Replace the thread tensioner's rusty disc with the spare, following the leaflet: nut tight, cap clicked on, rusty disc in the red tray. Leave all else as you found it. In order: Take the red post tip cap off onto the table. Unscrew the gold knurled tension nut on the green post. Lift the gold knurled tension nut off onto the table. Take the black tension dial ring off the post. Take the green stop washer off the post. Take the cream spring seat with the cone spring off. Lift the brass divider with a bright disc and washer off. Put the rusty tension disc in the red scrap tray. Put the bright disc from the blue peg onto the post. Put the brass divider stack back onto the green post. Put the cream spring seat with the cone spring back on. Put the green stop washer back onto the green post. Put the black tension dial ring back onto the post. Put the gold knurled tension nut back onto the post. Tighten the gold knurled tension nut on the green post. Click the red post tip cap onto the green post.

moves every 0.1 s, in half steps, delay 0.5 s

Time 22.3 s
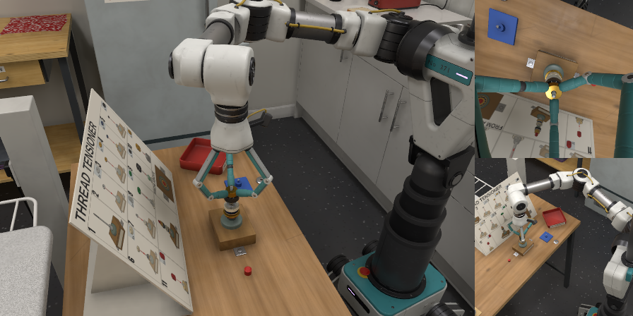C536 R497638404500600500513500401019t500485666i514508666m486509666e507568493

R503496499502406501500
R503496499501386503500
R503496499499370502500
R503496499500364500500e500502500
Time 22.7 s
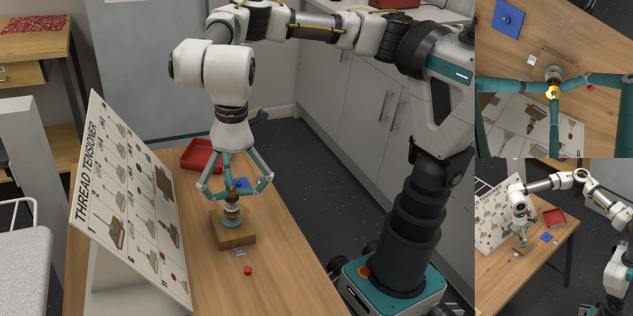C536 R497638404500600500532499405019t500485666i514508666m486509666e507569493

R503496499500362500500t500514491i481490488m519488487
R503496497502362501500t500516490i479489486m521486485
R504496500499362502500t500518489i477487484m523485483
R504494500499362502500
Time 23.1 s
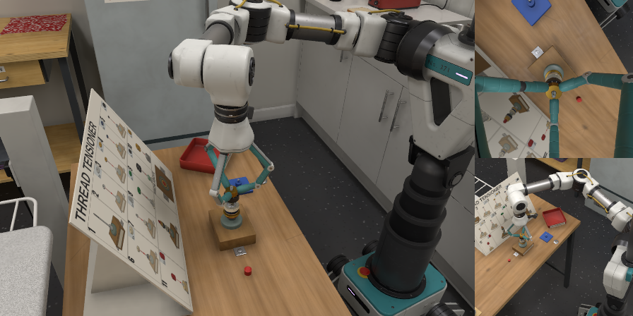C536 R497638404500600500573500432019t500485666i514508666m486509666e507570493

R504494500500362500500
R505494498500362500500
R505494498499362502500
R505494498499362502500
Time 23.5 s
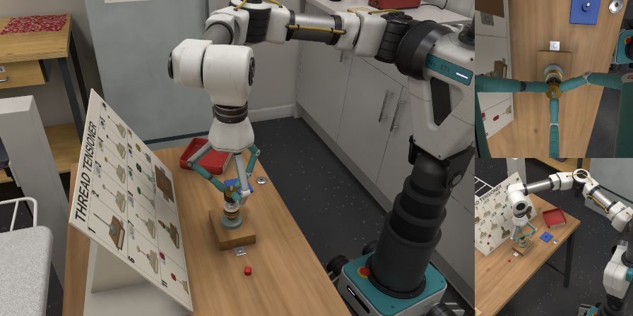C536 R497638404500600500600500502019t500485666i514508666m486509666e507570492

R504494500499362502500
R505494498499362502500
R504494500498362499500
R504494500498360499500
